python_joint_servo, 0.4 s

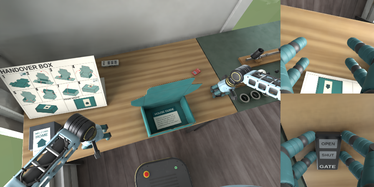R joints 55 46 -87 61 78 -58 -71, 508 -362 795, 3 0 -100, 2 100 0, 36, tips 19 -24 131, 19 28 131, -19 27 131, -19 -25 131. L joints 23 80 -48 122 68 -75 -34, 355 330 926, 1 0 -100, -26 97 0, 59, tips 19 37 131, 19 -38 131, -19 -38 131, -19 38 131. Torso joints 805. Base. Camera 221 182 1607, 41 -10 -91, -19 -98 2
right.servo_j([0.968, 0.803, -1.514, 1.064, 1.363, -1.008, -1.246])
right.gripper.move(0.036)
right.move_thumb(0.019, -0.024, 0.131)
right.move_index(0.019, 0.028, 0.131)
right.move_middle(-0.019, 0.027, 0.131)
right.move_ring(-0.019, -0.025, 0.131)
left.servo_j([0.403, 1.389, -0.837, 2.130, 1.187, -1.303, -0.591])
left.gripper.move(0.059)
left.move_thumb(0.019, 0.037, 0.131)
left.move_index(0.019, -0.038, 0.131)
left.move_middle(-0.019, -0.038, 0.131)
left.move_ring(-0.019, 0.038, 0.131)
torso.move(0.805)
base.move(0.000, 0.000, 0.000)

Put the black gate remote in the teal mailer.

right.servo_j([1.031, 0.918, -1.496, 1.259, 1.342, -1.101, -1.169])
right.gripper.move(0.020)
right.move_thumb(0.019, -0.011, 0.127)
right.move_index(0.019, 0.007, 0.125)
right.move_middle(-0.019, 0.005, 0.124)
right.move_ring(-0.019, -0.004, 0.124)
left.servo_j([0.402, 1.392, -0.837, 2.133, 1.188, -1.300, -0.590])
left.gripper.move(0.058)
left.move_thumb(0.019, 0.036, 0.131)
left.move_middle(-0.019, -0.037, 0.131)
left.move_ring(-0.019, 0.037, 0.131)
